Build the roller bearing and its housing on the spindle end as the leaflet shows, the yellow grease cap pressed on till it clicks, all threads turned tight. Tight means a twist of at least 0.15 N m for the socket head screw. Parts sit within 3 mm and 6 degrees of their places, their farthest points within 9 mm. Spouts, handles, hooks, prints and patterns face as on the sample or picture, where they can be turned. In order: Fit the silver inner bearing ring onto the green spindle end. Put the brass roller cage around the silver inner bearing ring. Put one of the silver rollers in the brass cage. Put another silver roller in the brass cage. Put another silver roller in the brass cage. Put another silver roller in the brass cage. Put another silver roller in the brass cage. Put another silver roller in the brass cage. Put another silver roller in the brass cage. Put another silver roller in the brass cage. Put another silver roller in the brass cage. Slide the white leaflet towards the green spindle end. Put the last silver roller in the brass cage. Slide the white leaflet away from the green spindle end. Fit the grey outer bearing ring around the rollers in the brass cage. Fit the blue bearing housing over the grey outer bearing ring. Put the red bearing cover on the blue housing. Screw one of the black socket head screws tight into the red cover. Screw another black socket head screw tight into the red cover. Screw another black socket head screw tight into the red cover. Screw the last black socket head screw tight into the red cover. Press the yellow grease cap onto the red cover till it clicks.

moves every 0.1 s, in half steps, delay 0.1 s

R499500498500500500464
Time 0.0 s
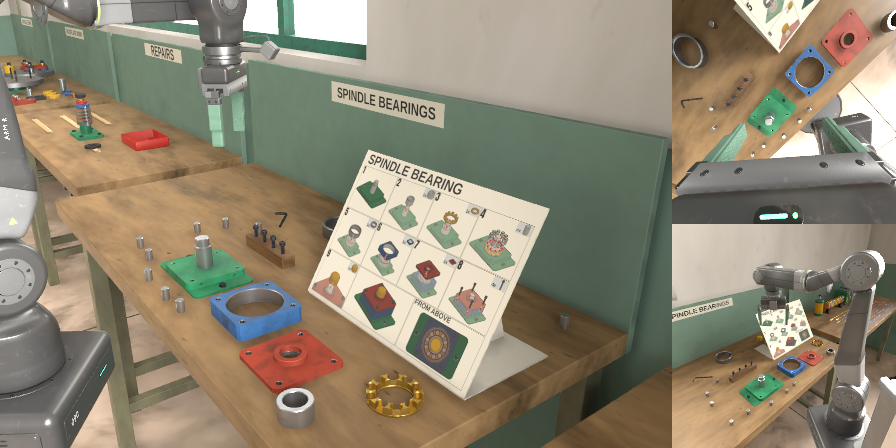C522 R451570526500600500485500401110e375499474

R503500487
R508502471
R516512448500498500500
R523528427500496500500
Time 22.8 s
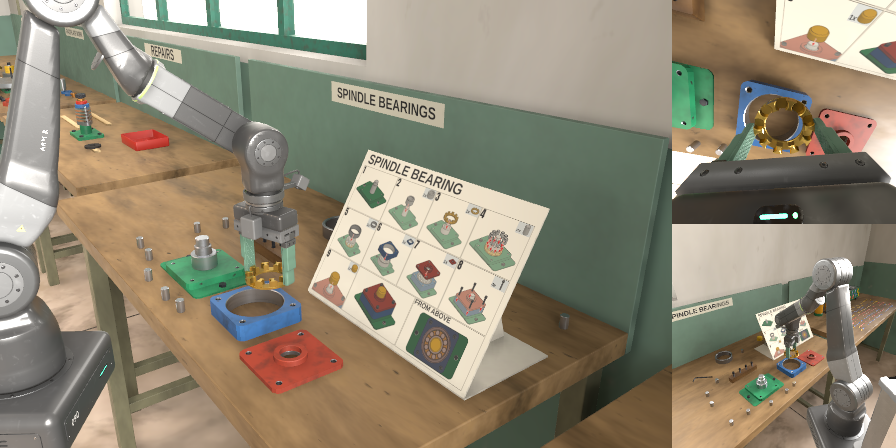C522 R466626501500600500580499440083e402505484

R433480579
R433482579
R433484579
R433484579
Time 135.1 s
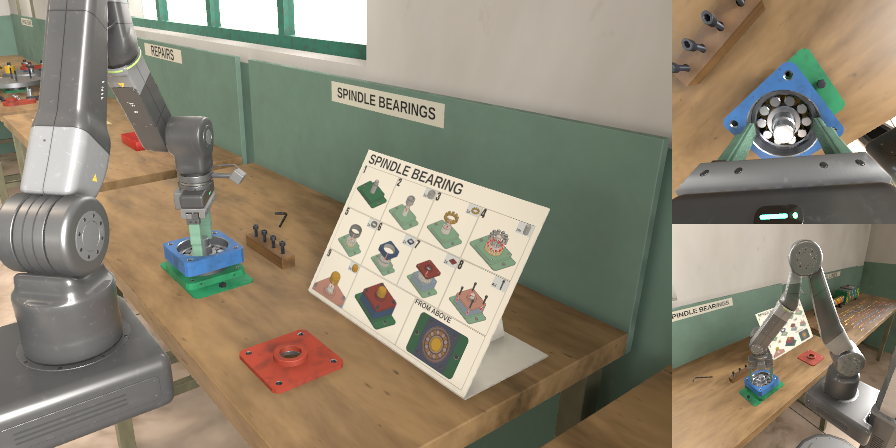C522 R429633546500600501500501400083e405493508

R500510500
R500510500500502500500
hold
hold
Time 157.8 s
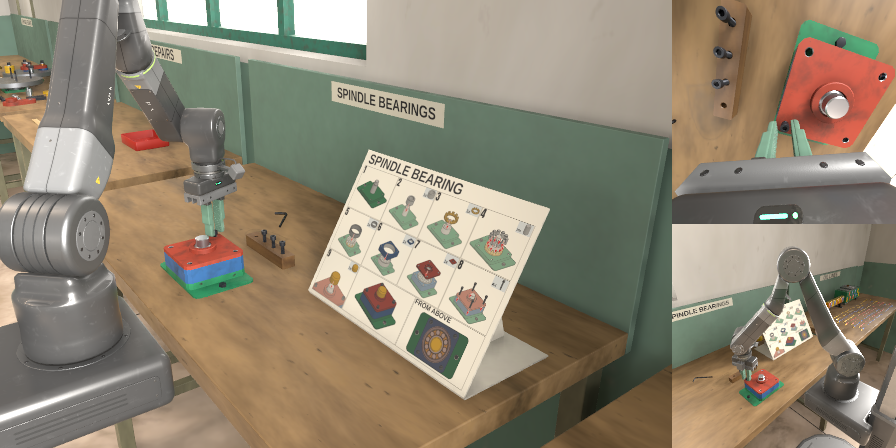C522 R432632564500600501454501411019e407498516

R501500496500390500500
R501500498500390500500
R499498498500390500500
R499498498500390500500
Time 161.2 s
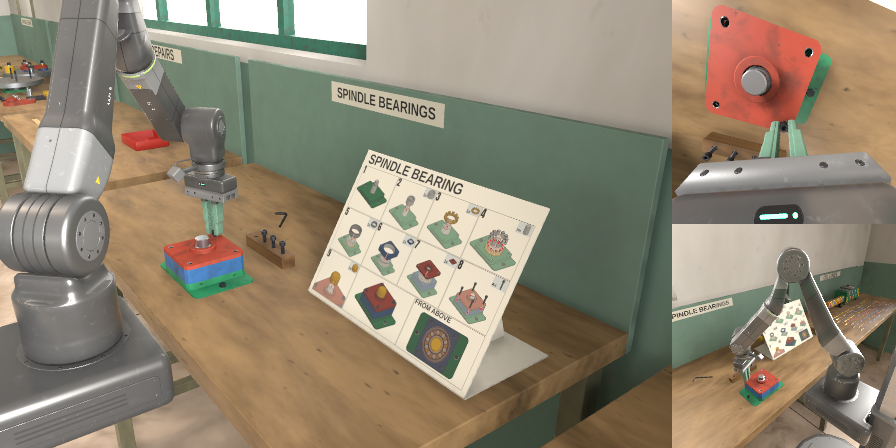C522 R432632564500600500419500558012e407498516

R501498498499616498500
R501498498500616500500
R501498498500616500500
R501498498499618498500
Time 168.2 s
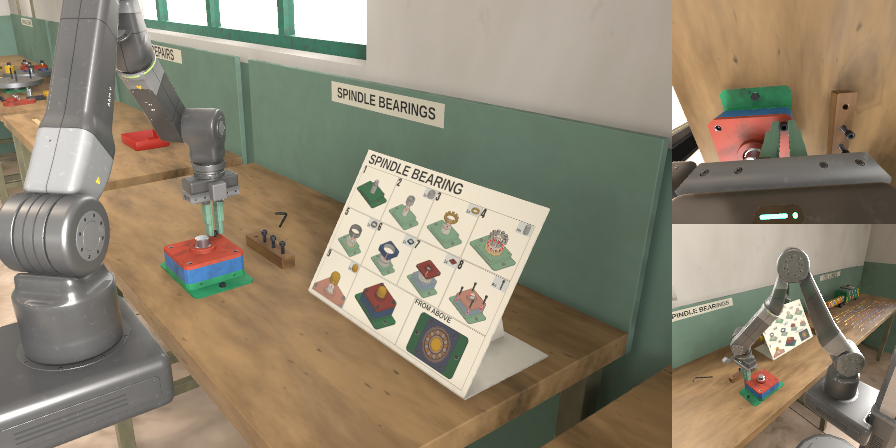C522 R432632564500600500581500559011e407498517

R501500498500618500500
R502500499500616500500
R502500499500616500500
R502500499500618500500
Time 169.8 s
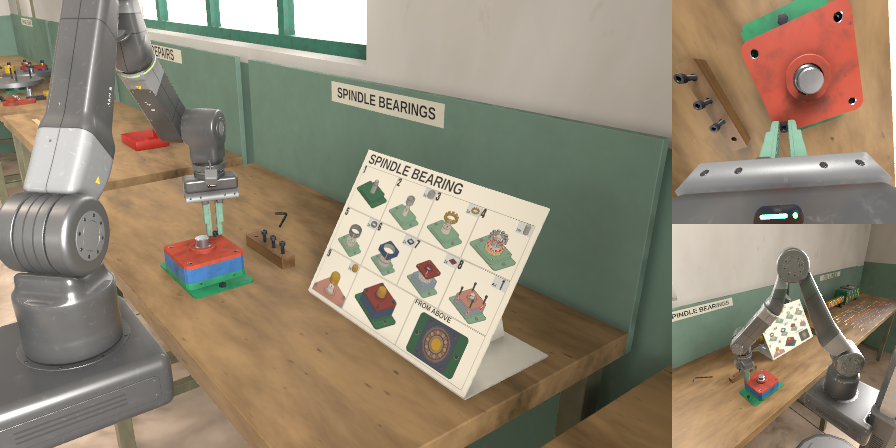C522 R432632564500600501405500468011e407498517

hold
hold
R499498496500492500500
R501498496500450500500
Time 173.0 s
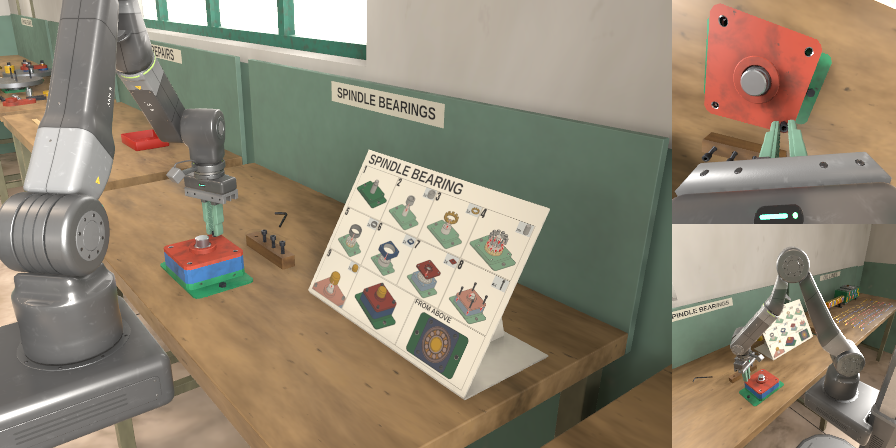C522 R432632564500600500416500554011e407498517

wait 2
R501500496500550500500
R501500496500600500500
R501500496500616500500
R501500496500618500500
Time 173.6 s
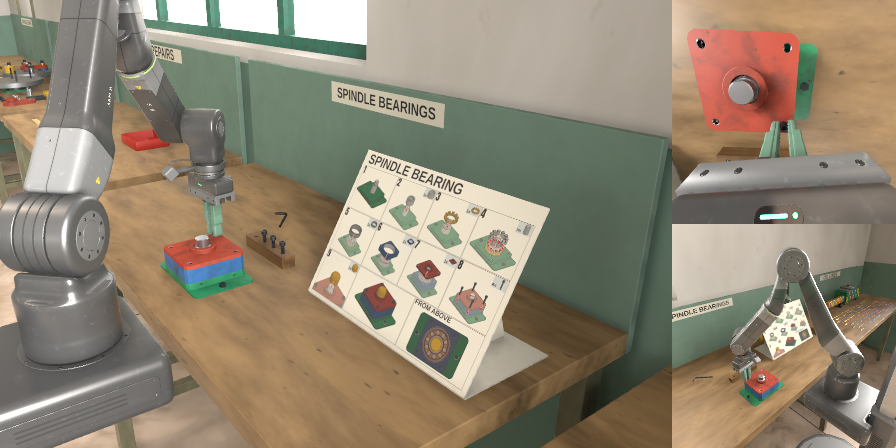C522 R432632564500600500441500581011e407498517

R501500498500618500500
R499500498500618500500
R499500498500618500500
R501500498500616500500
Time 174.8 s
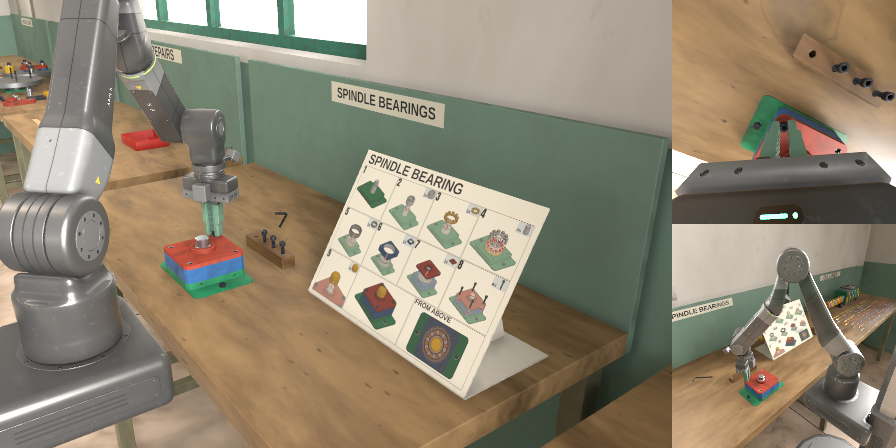C522 R432632564500600500588500452011e407498517

R501500498500618500500
R501500498500616500500
R501500498500616500500
R501500498500618500500
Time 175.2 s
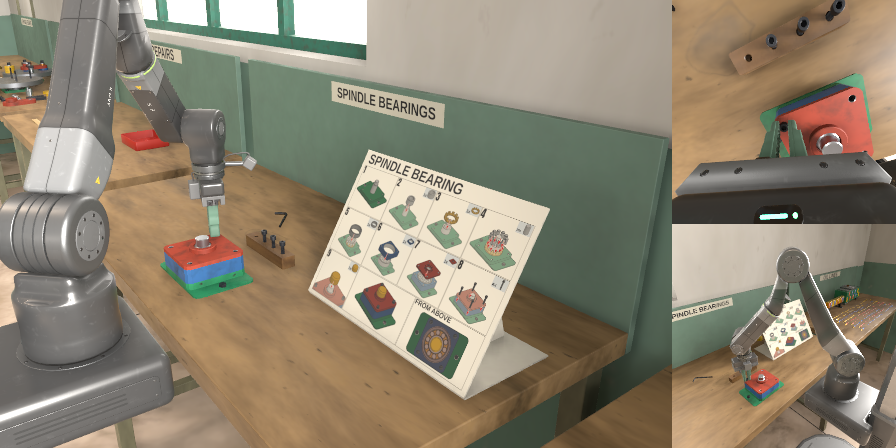C522 R432632564500600500528500404011e407498517

R503500497500618500500
R503500497500616500500
R503500497500616500500
R501500498499610498510
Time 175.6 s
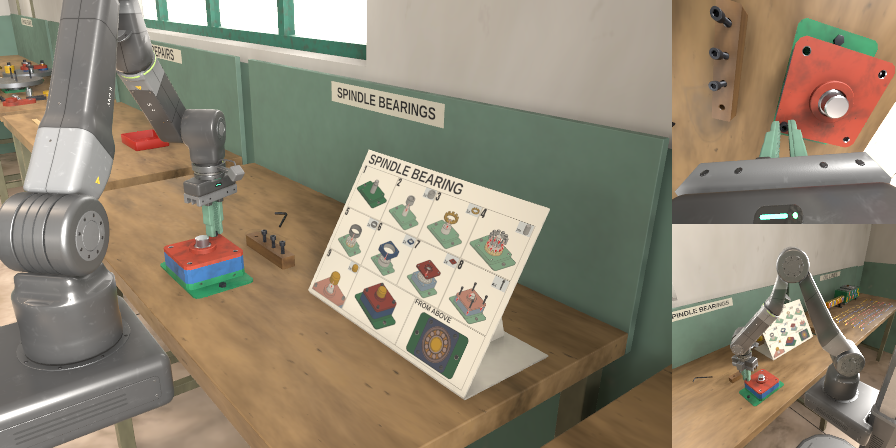C522 R432632564499600501443500418011e407498517

R501500498499568498508
R501500496500522500500
hold
hold
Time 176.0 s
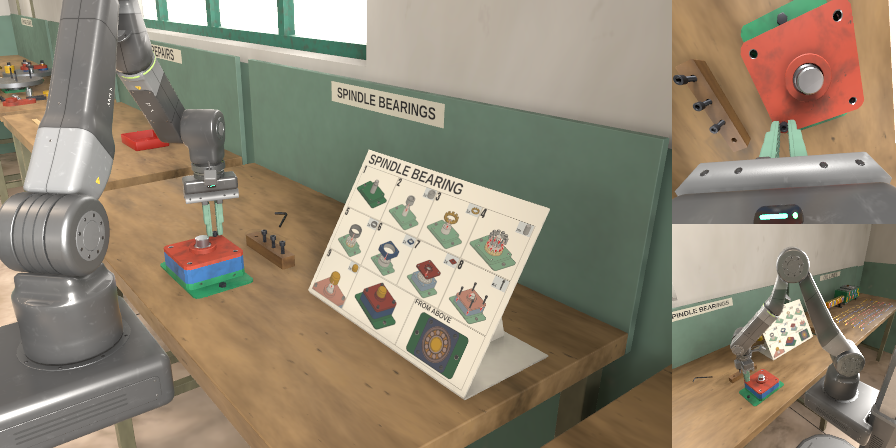C522 R432632564500600501405500468011e407498517

hold
R499498498500492500500
R499498498500450500500
R501498498500406500500
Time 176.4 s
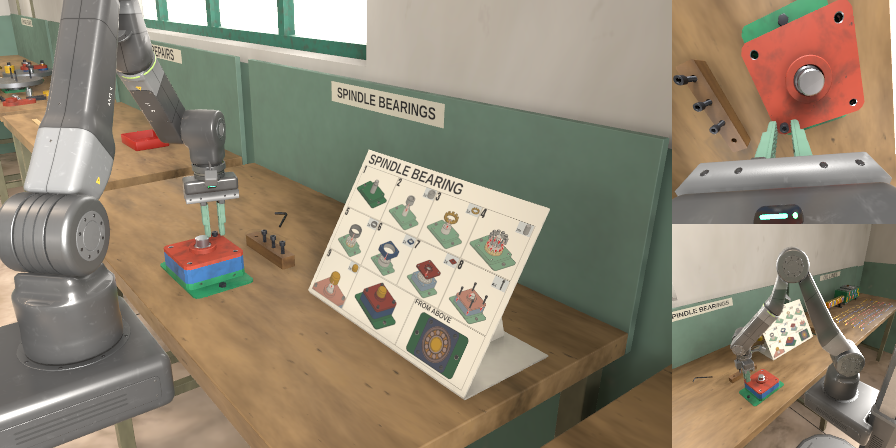C522 R432633564500600500405500467019e407498517

R501498498500386500500
R499498498500384500500
R499500498500384500500
R499500498500382500500
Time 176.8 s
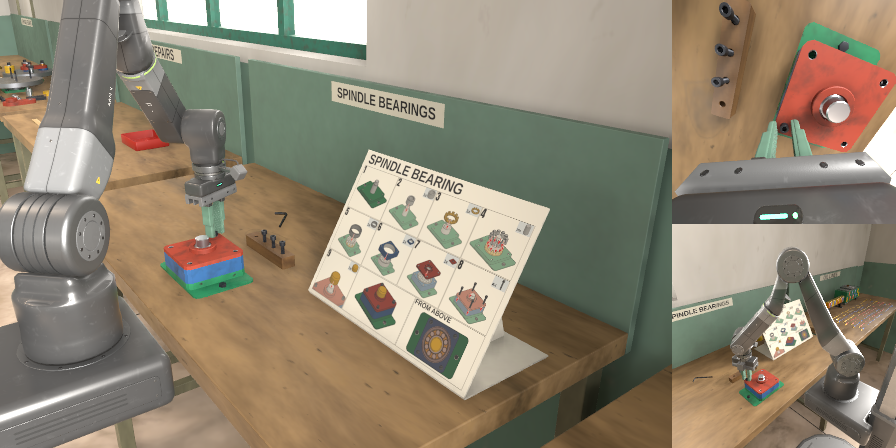C522 R432633564500600500449500414019e407498517

R499498498500382500500
R499498498500382500500
R501498498501384502500
R501498496501384502500
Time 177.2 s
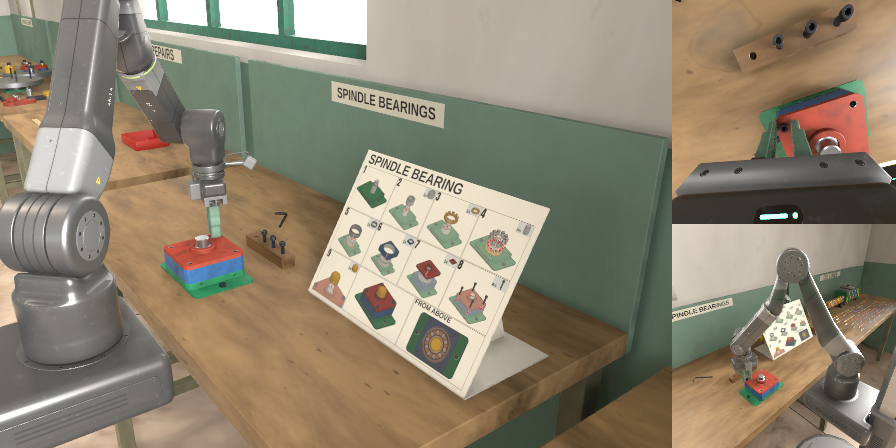C522 R432633564500600500546500411019e407498517

R501498496500382500500
R499500498500382500500
R499500498500382500500
R499498498502384499500
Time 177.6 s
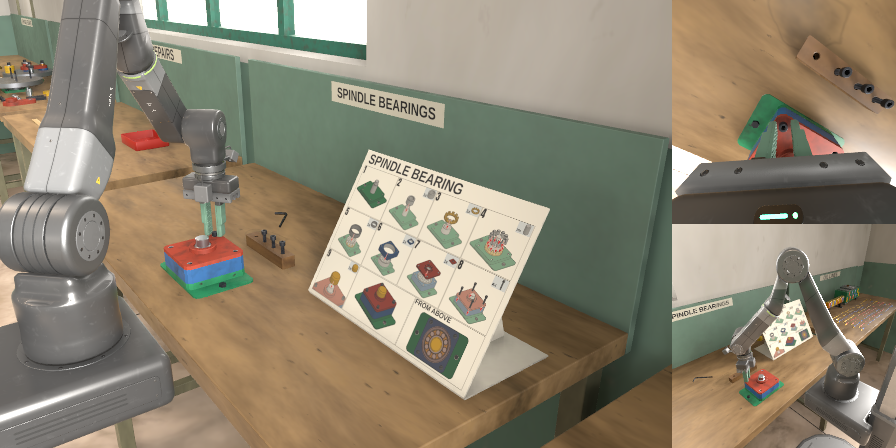C522 R432633563499600500595500469019e407498517

R499498498502384499500
R501498498500382500500
R501498498500382500500
R499498498500384500500
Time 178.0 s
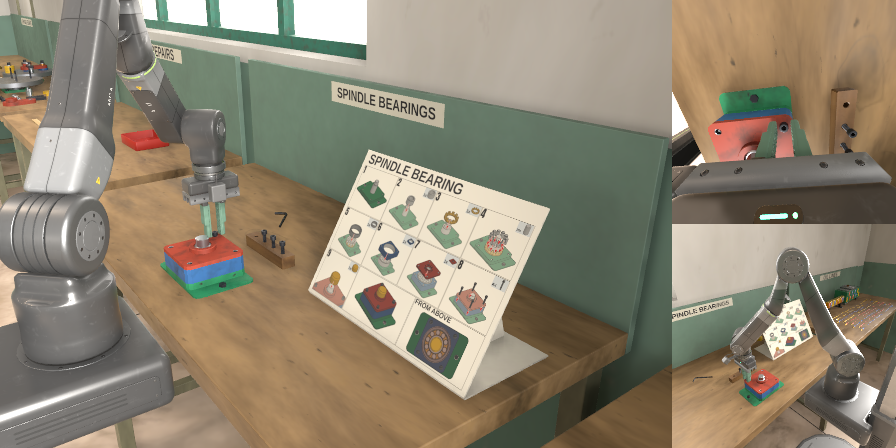C522 R432633564500600500577500564019e407498517

R499500498500384500500
R501500498500382500500
R501498498500382500500
R499498498500384500500
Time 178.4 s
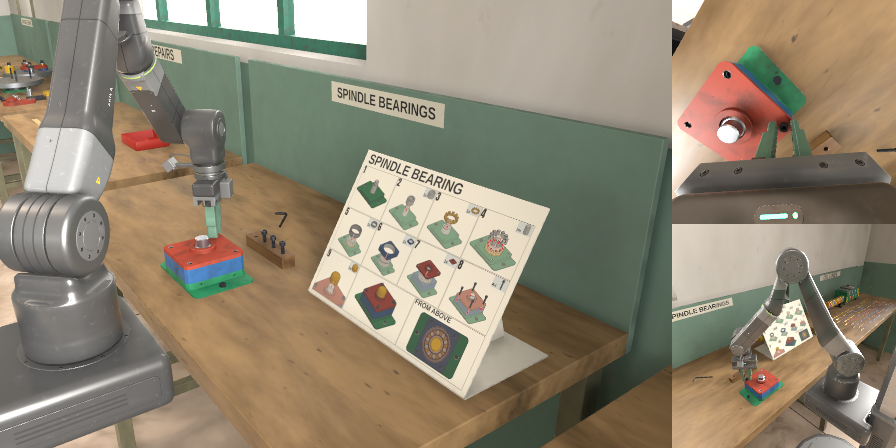C522 R432633564500600499497501600019e407498517

R499498498502384499500
R501498496502390499481
R501498496500432500500
hold
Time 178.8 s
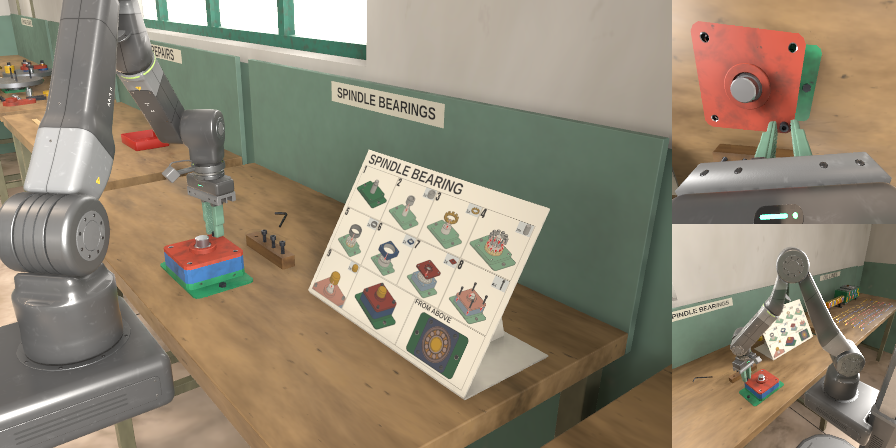C522 R432633564501600500428500570019e407498517

R499500498500496500500
R501500498500500500500
hold
hold
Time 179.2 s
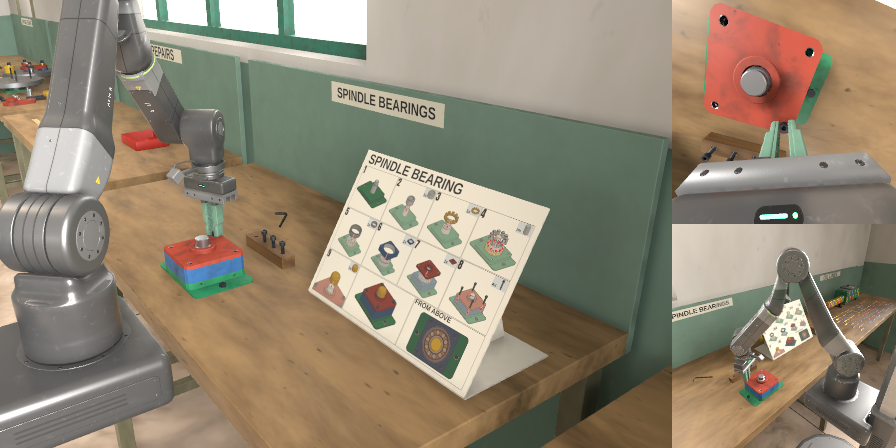C522 R432633564501600500416501554011e407498517

hold
R501500498500550500500
R501500498500598500500
R501500498500614500500
R501500498500614500500
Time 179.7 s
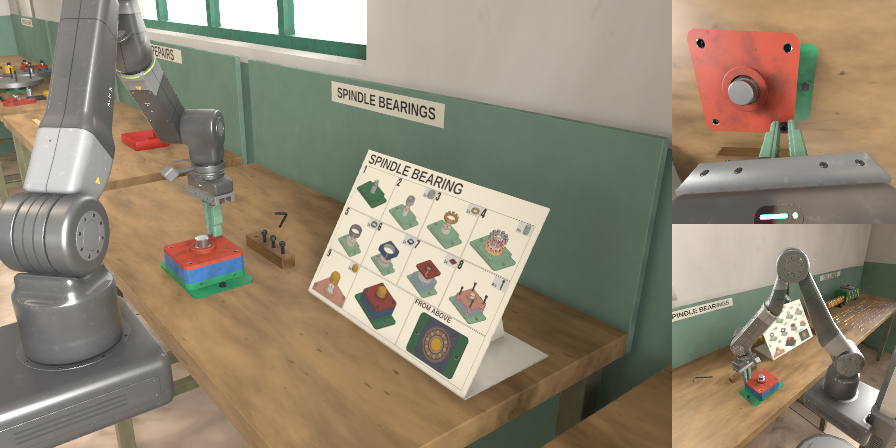C522 R432633564501600500441501580011e407498517

R501500498500614500500
R501500498500616500500
R501500498500616500500
R501500498500614500500
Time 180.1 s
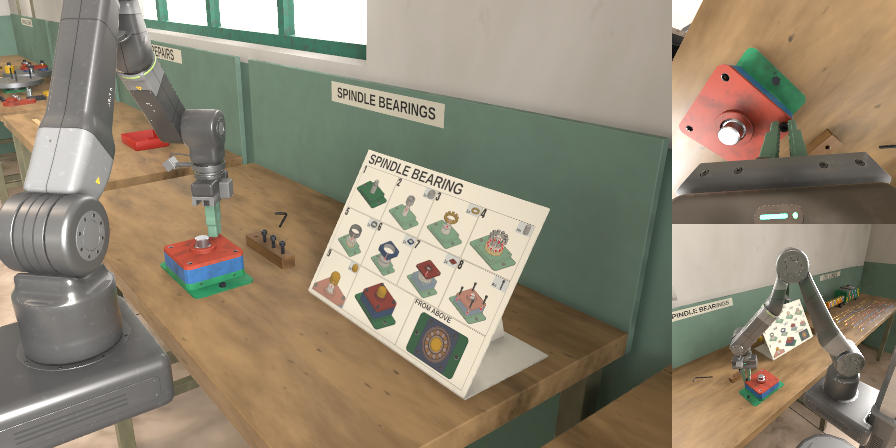C522 R432633564500600499513501599011e407498517

R501500498500614500500
R501498498500616500500
R501498498500616500500
R501498498500616500500
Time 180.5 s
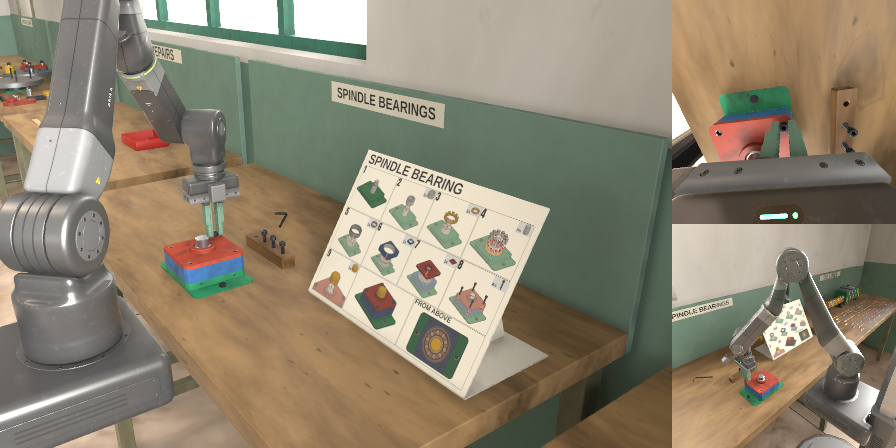C522 R432633564500600500590501544011e407498517

R501498498500614500500
R501498498500614500500
R501498498500616500500
R501498498500616500500
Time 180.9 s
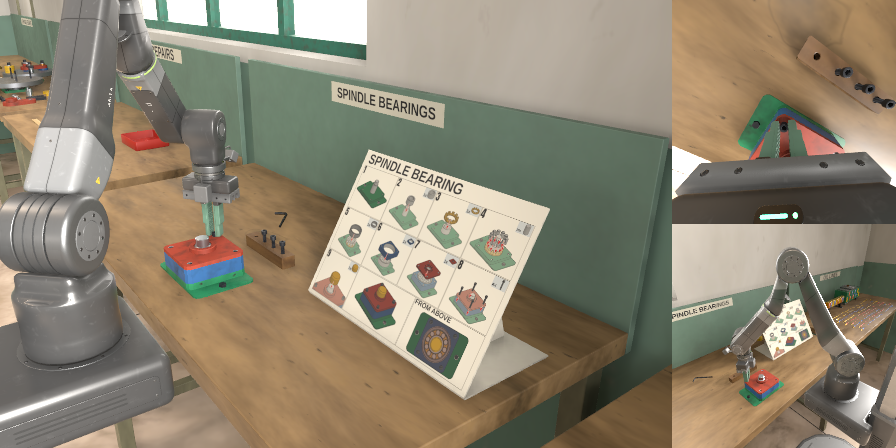C522 R432633564499600500591501459011e407498517

R501498498500614500500
R501498498500614500500
R501498498500616500500
R501498498500616500500
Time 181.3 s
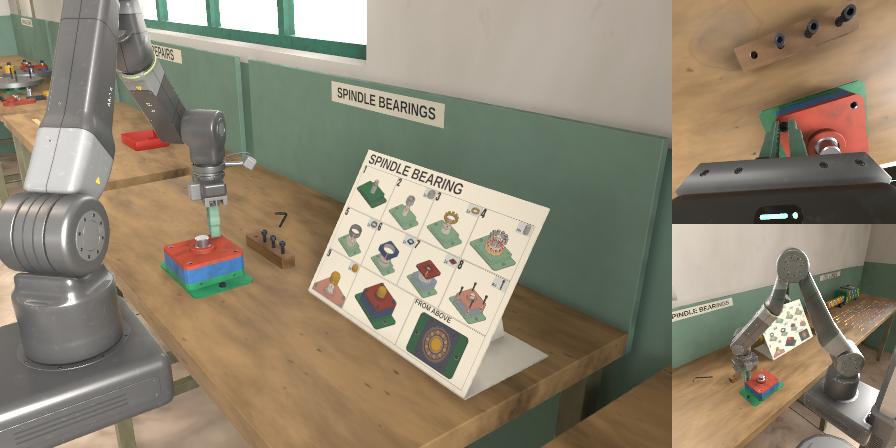C522 R432633564500600501526501403011e407498517

R501498498500614500500
R501498498500614500500
R501498498500616500500
R501498498500608500510
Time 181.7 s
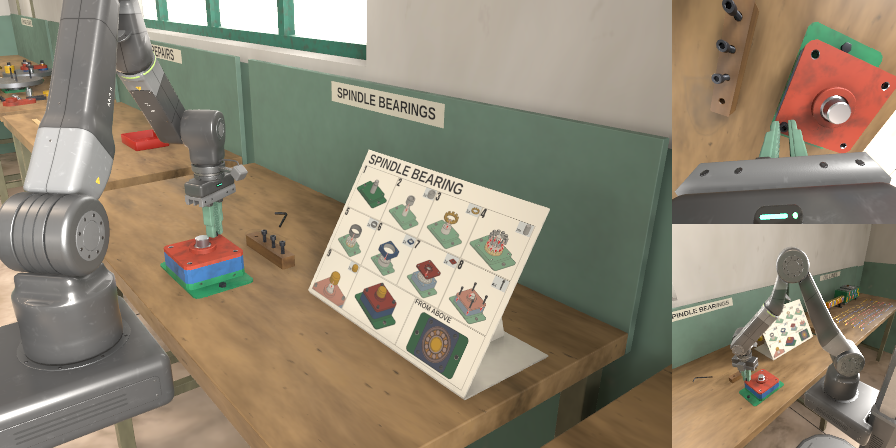C522 R432633564500600501452501412011e407498517

R501498498500566500507
R501498498500522500500
hold
hold
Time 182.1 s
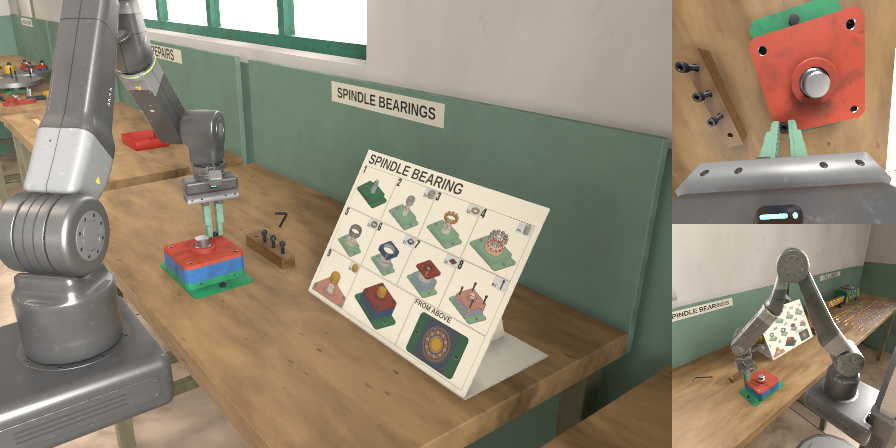C522 R432633564500600501409501458011e407498517

hold
R499498498500492500500
R499498498500452500500
R499498498500408500500
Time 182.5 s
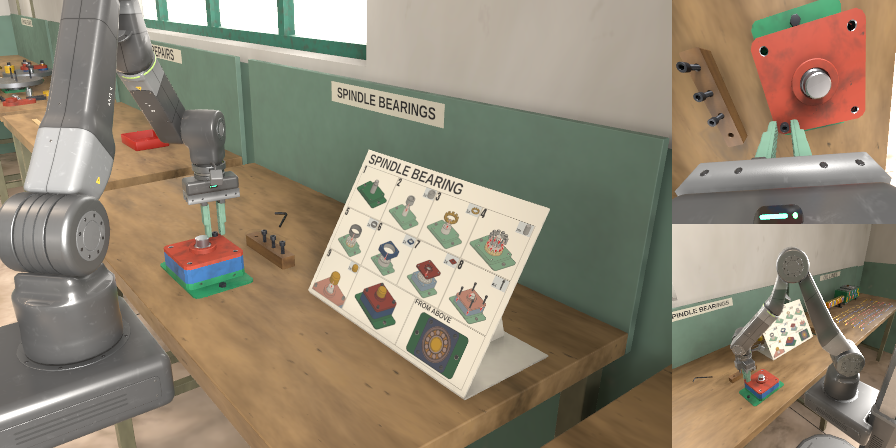C522 R432633564500600501410500457018e407498517

R499498496500388500500
R501500496500386500500
R501500498500386500500
R499498498500386500500
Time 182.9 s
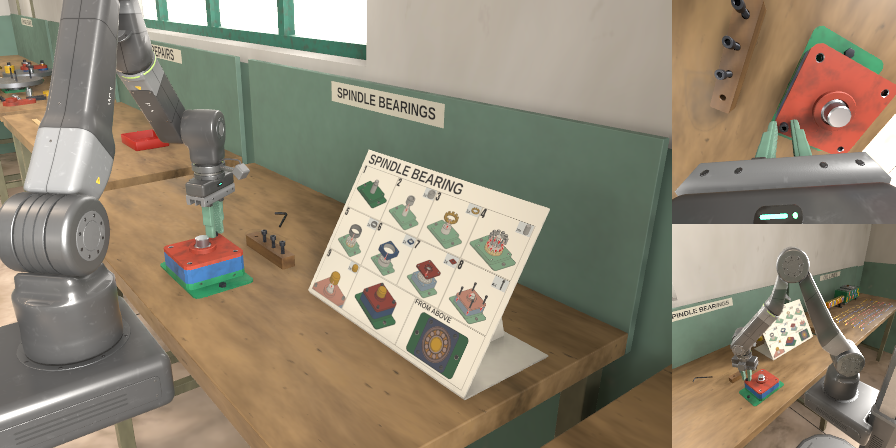C522 R432633564500600500468500405018e407498517

R499498498500386500500
R499498498500384500500
R499498498500384500500
R499498496500386500500
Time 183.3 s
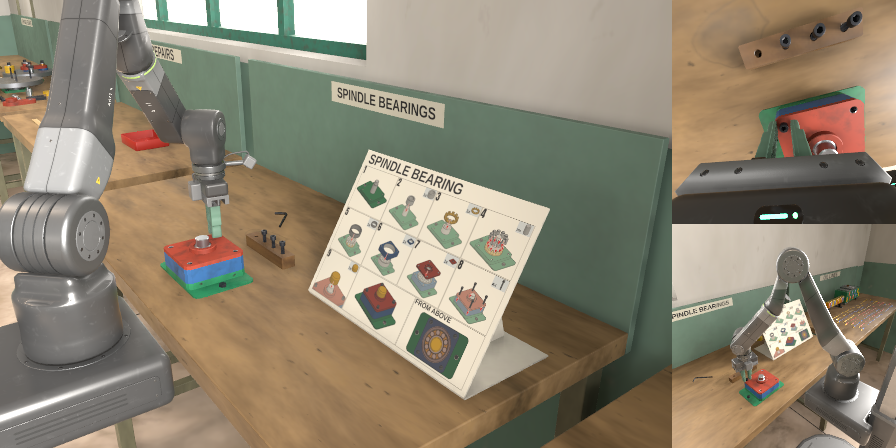C522 R432633564500600500552500415018e407498517

R501500496500386500500
R501500498500386500500
R501498498500386500500
R499498498500384500500
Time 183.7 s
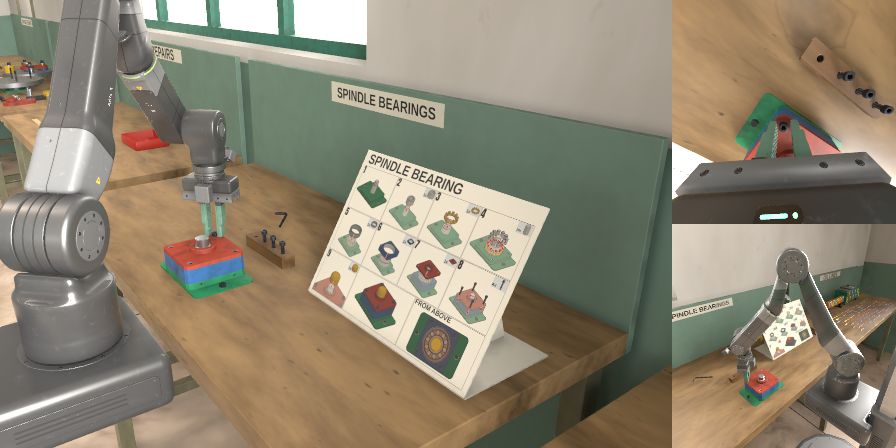C522 R432633564500600500599500486018e407498517

R499498498500384500500
R499498498500386500500
R501498498500386500500
R501500498500386500500
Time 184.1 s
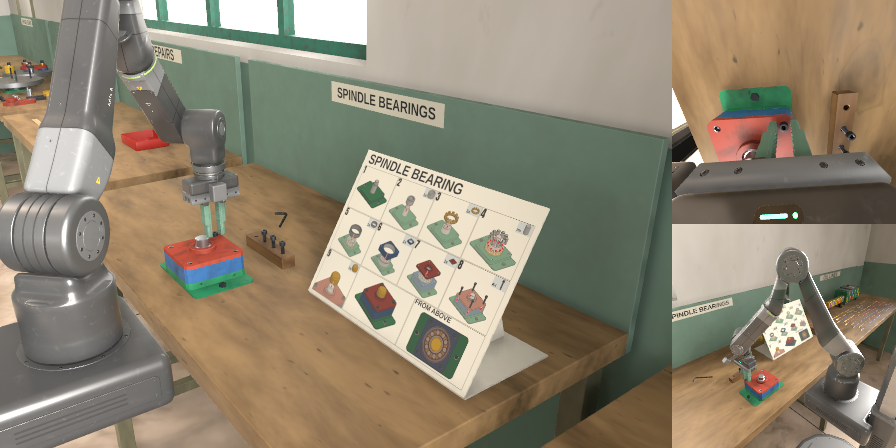C522 R432633564500600499574501567018e407498517

R499500498500386500500
R499498498500386500500
R501498498500386500500
R501498498501384502500
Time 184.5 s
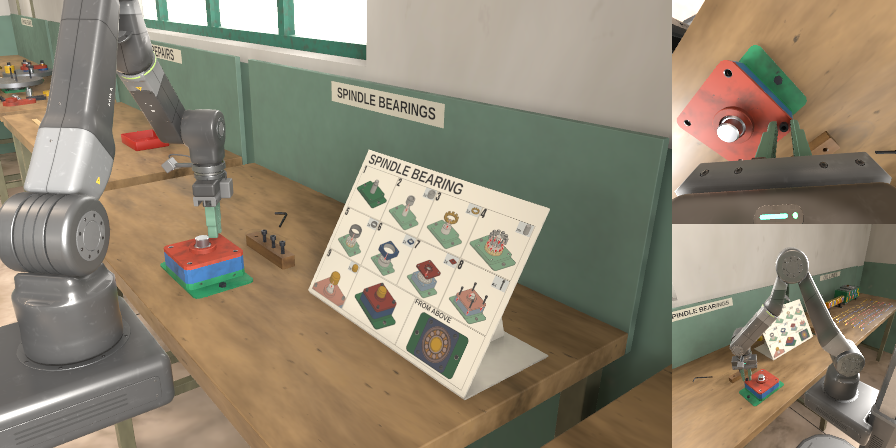C522 R432633564500600499496501600018e407498517

R499498498501384502500
R499498498502394499481
R499500496502434499500
hold
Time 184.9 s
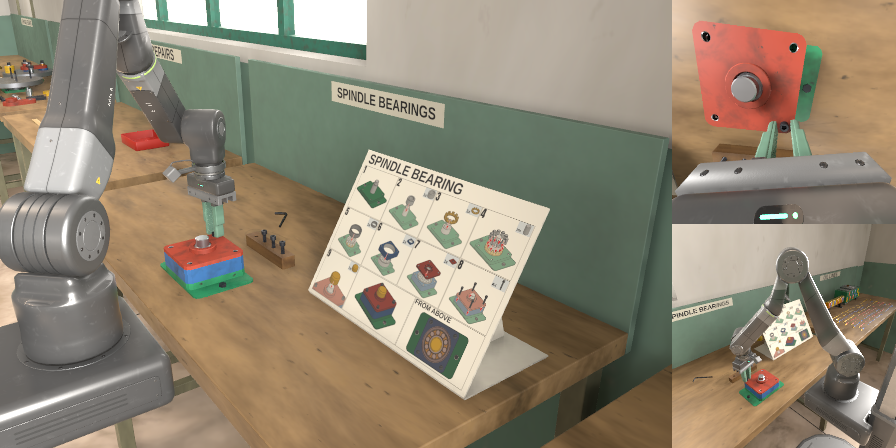C522 R432633564500600500428501569018e407498517

R501498498
R501498498500500500500
hold
hold
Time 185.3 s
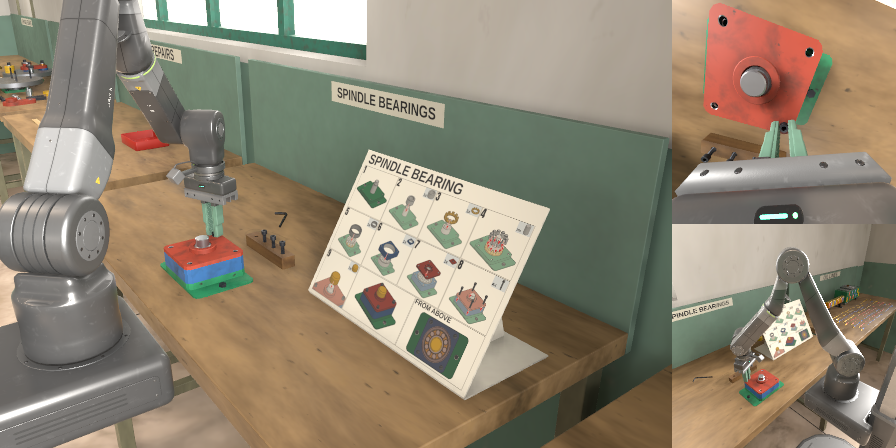C522 R432633564500600500416500554012e407498517

hold
R501498498500546500500
R501498498500594500500
R501498498500608500500
R501498498500610500500
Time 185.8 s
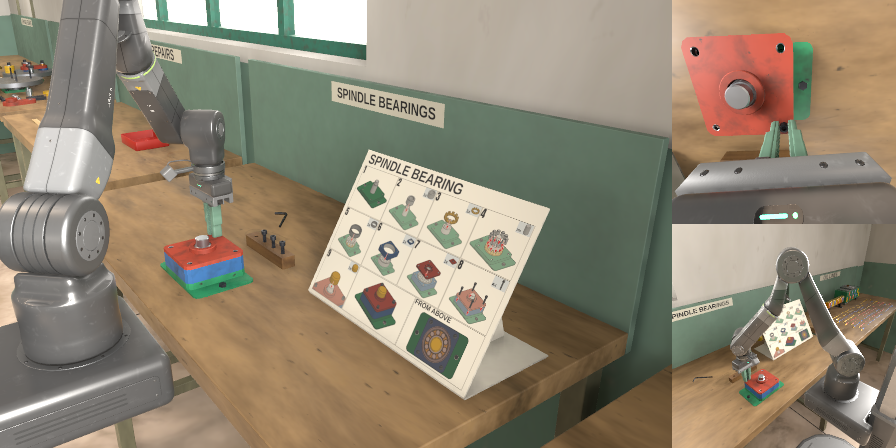C522 R432633564500600500447500585012e407498517

R501498498500610500500
R501498498500610500500
R501498498500610500500
R501498498500610500500
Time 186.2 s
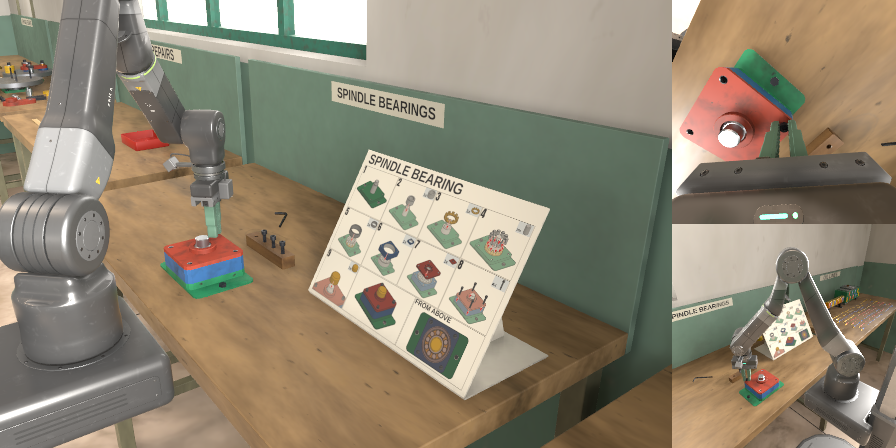C522 R432633564500600500516500599012e407498517

R501498498500612500500
R501496498500612500500
R501496498500610500500
R501496498500610500500
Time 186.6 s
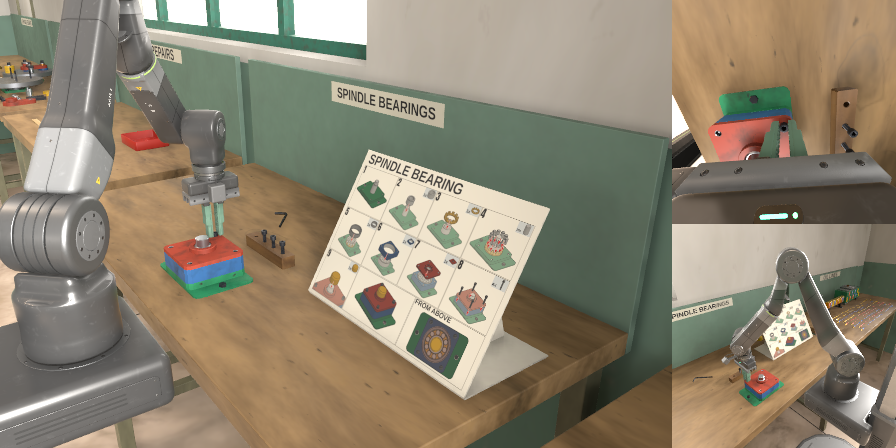C522 R432633564500600500589500545012e407498517

R501496498500610500500
R501496498500610500500
R501496498500610500500
R501496498500610500500
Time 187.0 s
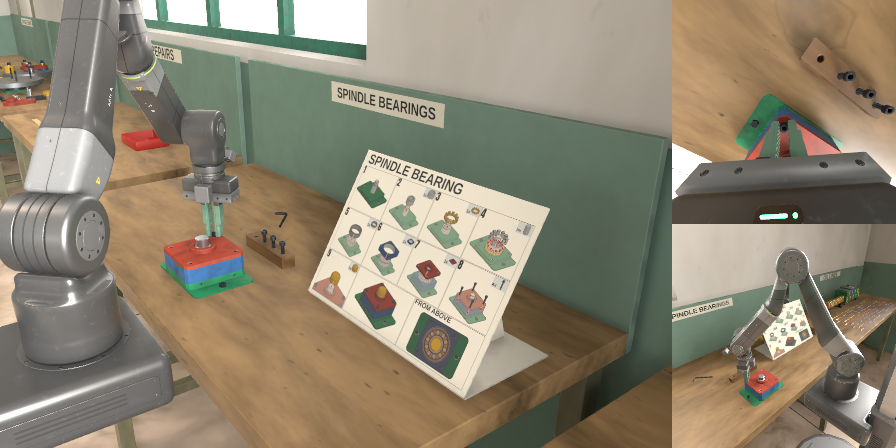C522 R432633564500600500594500465012e407498517

R501496498500610500500
R501496498500610500500
R501496498500610500500
R501496498500610500500
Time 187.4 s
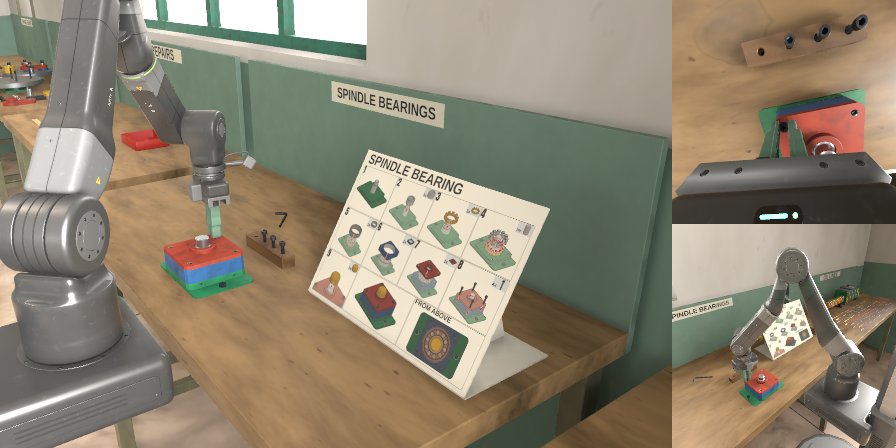C522 R432633564500600500537500407012e407498517

R501496498500612500500
R501496498500612500500
R501496498500610500500
R501496498500610500500
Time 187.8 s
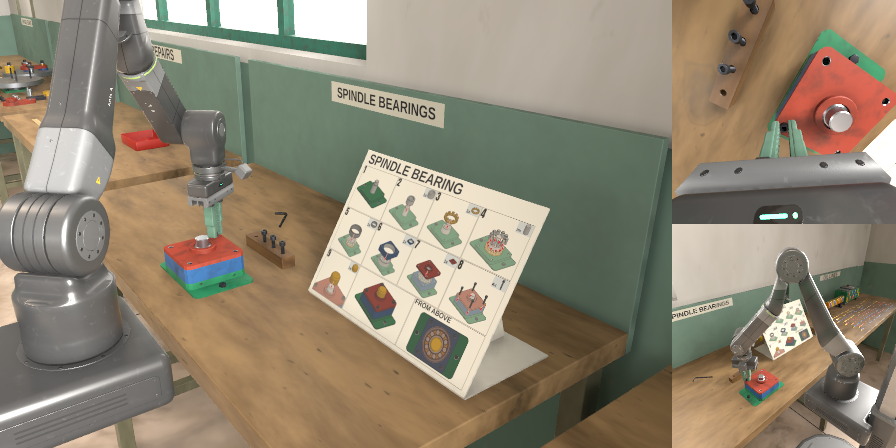C522 R432633564500600500456500410011e407498517

R499496498500610500500
R500496500500602500514
R500496500501564498500
hold
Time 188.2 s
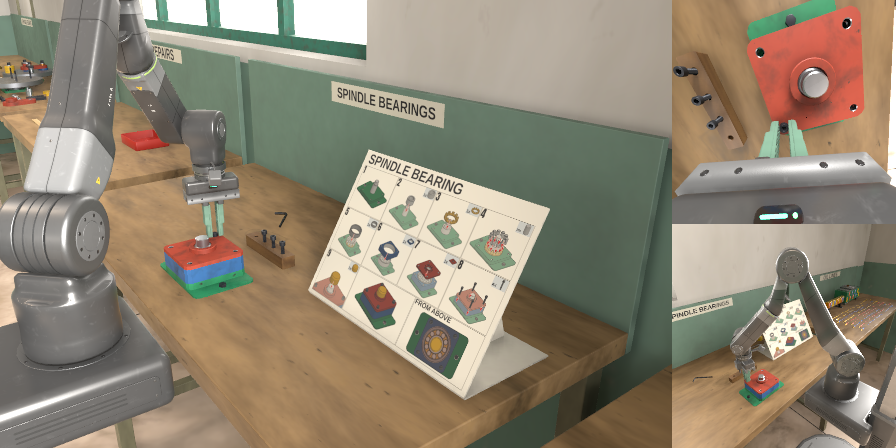C522 R432633564499600500408499460012e407498517

R501496498500504500500
hold
hold
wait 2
R502486499
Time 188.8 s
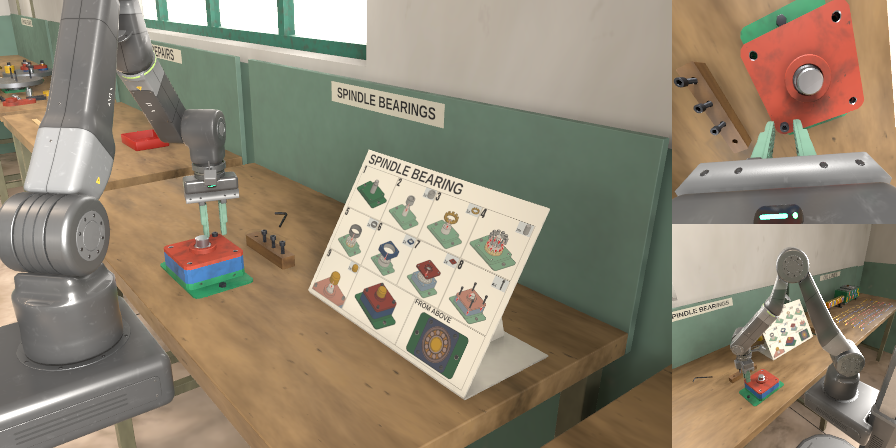C522 R432633564500600500405500469026e407498517

R506474500502494499500
R518474503502468499500
R527482507500440500500
R529490508500418500500
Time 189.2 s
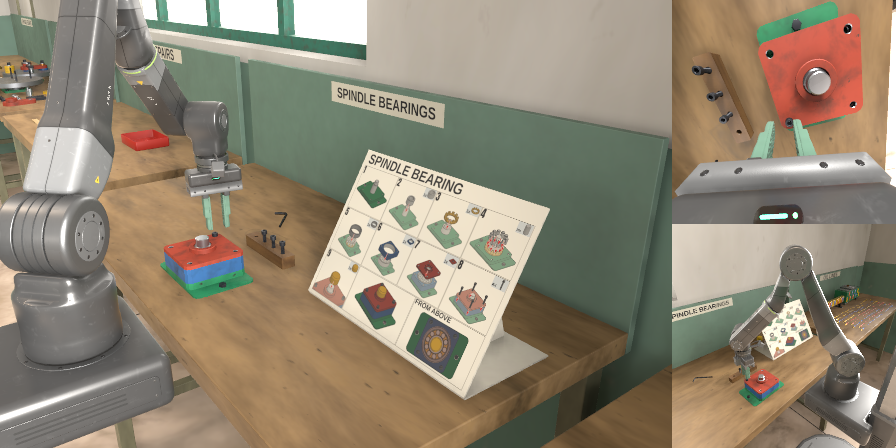C522 R435628565500600501411501454026e407496514

R531492508500404500500
R529494508500400500500
R529496506500400500500
R529496506500398500500
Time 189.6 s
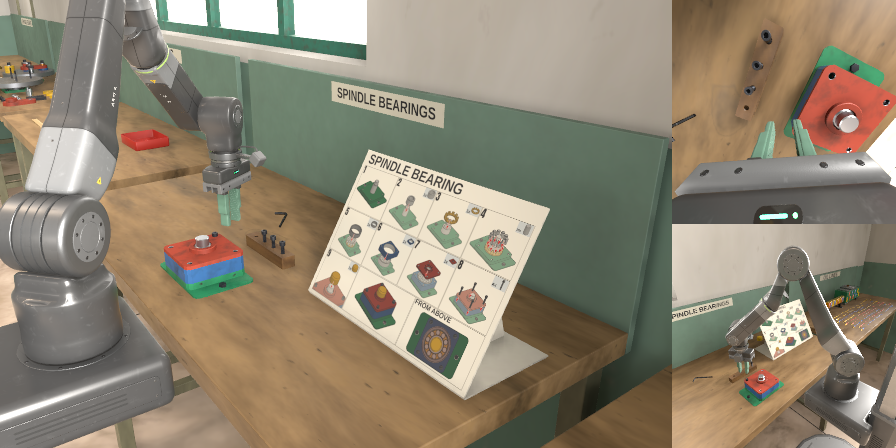C522 R441627567500600501464500407026e411497515

R529496508500398500500
R529496508500400500500
R529498506500400500500
R529500506500400500500
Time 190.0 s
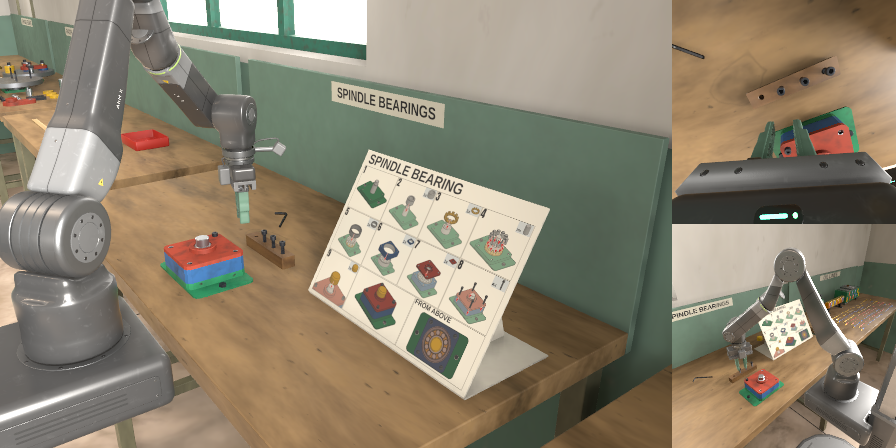C522 R447626569499600500531500405026e414499516

R529500508500400500500
R527500507500408500500
R524504506500422500500
R523508506502444499500
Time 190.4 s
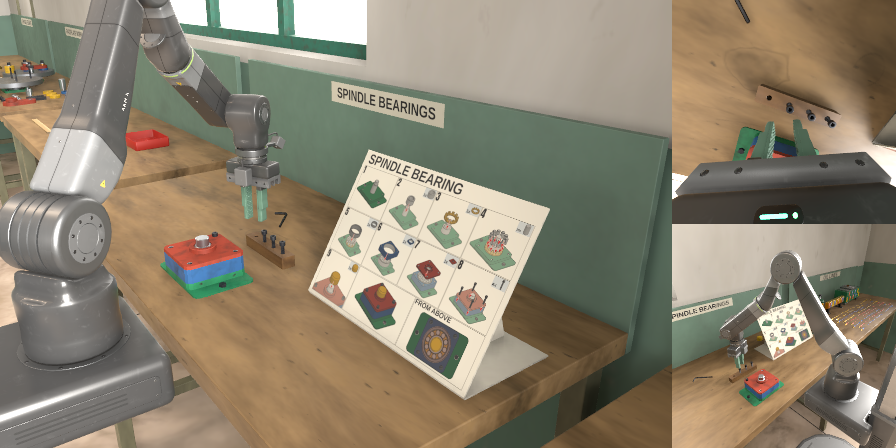C522 R454627571499600499590500457026e418501519

R520508505502468499500
R511504501500486500500
hold
hold
